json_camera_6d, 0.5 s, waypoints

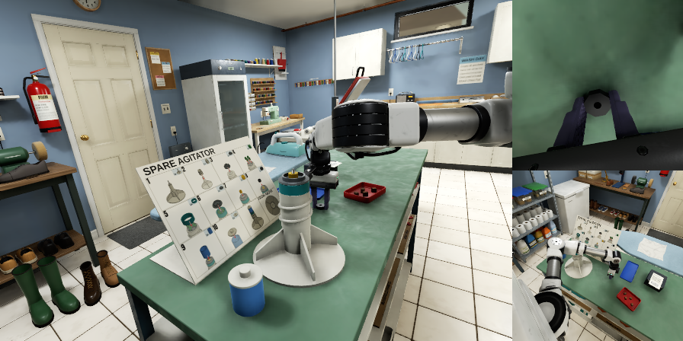R 225 120 882, 8 95 29, -87 -7 49, 29. Base. Camera 403, -9 -95 -29
{"arm": {"position": [0.225, 0.120, 0.882], "rotation": [-0.483, 0.296, -0.824, -0.871, -0.071, 0.486], "gripper": 0.029}, "base": [0.000, 0.000, 0.000]}

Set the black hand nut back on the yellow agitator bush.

{"arm": {"position": [0.221, 0.081, 0.870], "rotation": [-0.483, 0.296, -0.824, -0.871, -0.071, 0.485], "gripper": 0.024}, "base": [0.000, 0.000, 0.000]}
